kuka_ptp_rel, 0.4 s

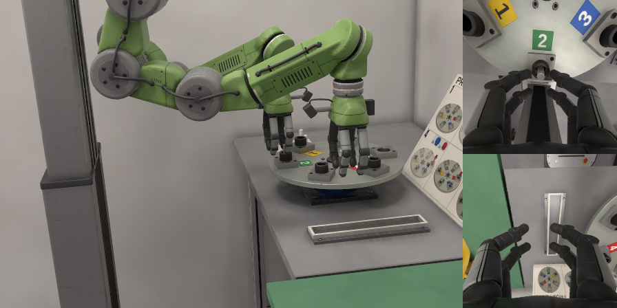R joints 12 -19 79 54 117 151 14, 474 -284 182, 0 0 -100, -1 100 0, 34, tips 19 -25 146, 18 25 146, -18 24 147, -18 -25 147. L joints -29 -26 62 79 115 153 -122, 385 28 134, 0 0 -100, 6 -100 0, 27, tips 18 22 147, 18 -21 147, -18 -20 147, -18 20 147. Torso joints 821. Base. Camera 111 -1532 645, 9 94 -31, 99 -12 -6

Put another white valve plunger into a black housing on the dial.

L: PTP_REL {A1 0.01, A2 -0.91, A3 2.43, A4 -0.97, A5 -1.31, A6 1.52, A7 -1.32}
L: GRIP(27.5)
